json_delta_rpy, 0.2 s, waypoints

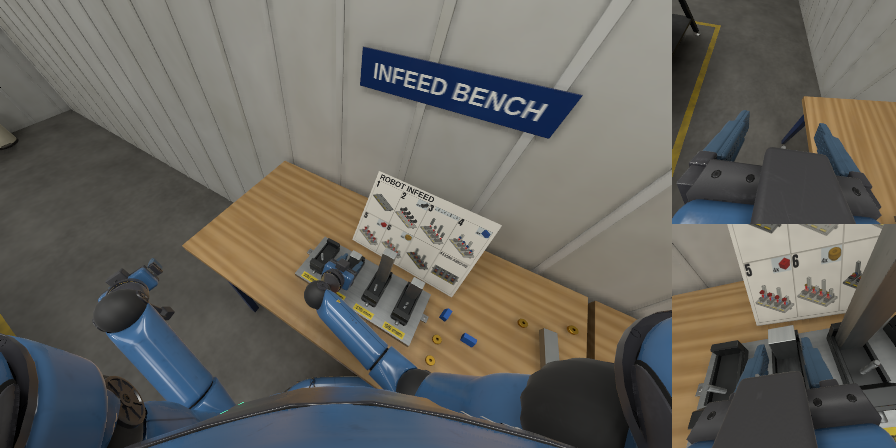R 516 -69 91, 71 -49 -51, -57 -82 0, 49. L 393 507 265, 58 55 -60, 71 -70 5, 94. Base. Camera 105 -2 851, 61 -2 -80, -3 -100 0

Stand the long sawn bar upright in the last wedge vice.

{"right": {"position": {"x": -31.5, "y": 13.9, "z": 22.7}, "rotation": {"roll": 0.0, "pitch": 0.0, "yaw": -0.1}}, "left": {"position": {"x": -0.5, "y": -0.1, "z": 0.2}}, "base": {"forward": 0.0, "left": -0.1, "turn_left": 0.0}}
